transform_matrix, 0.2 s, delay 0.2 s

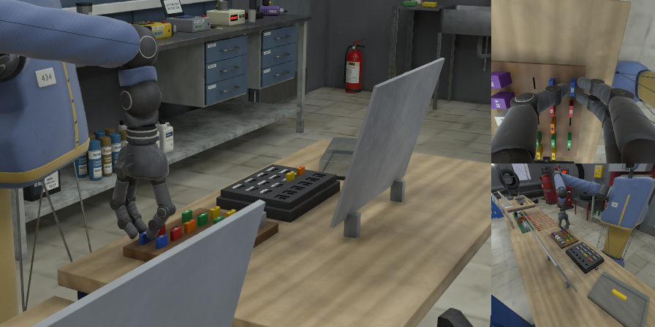R 554 -421 53, 0 0 -100, -96 26 0, 13, tips 0 -18 176, 15 17 178, -15 17 178. Base. Camera 1141 -1852 624, -25 93 -27, 97 26 1
matrix: -0.264 -0.964 -0.003 0.554 -0.964 0.264 0.000 -0.421 0.000 0.003 -1.000 0.053; gripper: 0.013; thumb: 0.000 -0.018 0.176; index: 0.015 0.017 0.178; middle: -0.015 0.017 0.178
base: 0.000 0.000 0.000

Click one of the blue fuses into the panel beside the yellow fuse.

matrix: -0.264 -0.964 -0.001 0.554 -0.964 0.264 0.000 -0.421 0.000 0.001 -1.000 0.050; gripper: 0.012; thumb: 0.000 -0.018 0.177; middle: -0.015 0.016 0.178
